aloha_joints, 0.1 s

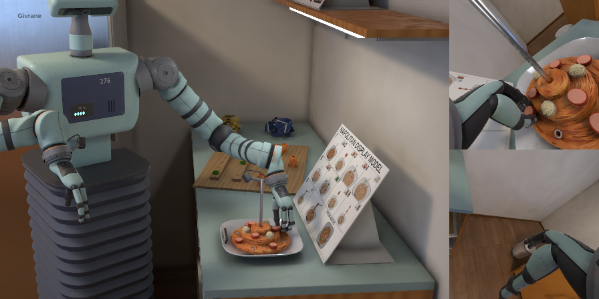R joints 49 67 -46 135 77 -103 105, 420 -204 216, 0 0 -100, 100 0 0, 81, tips 13 -10 103, 18 89 104, 3 90 105. L joints 15 39 -5 93 61 -73 21, 501 357 45, 0 -2 -100, -99 17 0, 17, tips 14 -24 105, 18 -53 106, 3 -53 105. Torso joints 305. Base. Camera 1555 -618 752, -76 56 -32, 59 81 0
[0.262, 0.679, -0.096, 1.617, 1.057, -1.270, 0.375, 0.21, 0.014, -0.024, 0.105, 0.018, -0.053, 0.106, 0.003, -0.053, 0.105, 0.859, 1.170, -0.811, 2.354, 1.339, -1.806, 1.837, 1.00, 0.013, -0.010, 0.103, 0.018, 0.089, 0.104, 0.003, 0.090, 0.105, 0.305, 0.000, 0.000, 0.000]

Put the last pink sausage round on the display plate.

[0.260, 0.673, -0.100, 1.604, 1.048, -1.253, 0.362, 0.02, 0.014, -0.028, 0.104, 0.018, -0.050, 0.105, 0.004, -0.051, 0.105, 0.859, 1.170, -0.811, 2.354, 1.339, -1.805, 1.837, 1.00, 0.013, -0.010, 0.103, 0.018, 0.089, 0.104, 0.003, 0.090, 0.105, 0.305, 0.000, 0.000, 0.000]
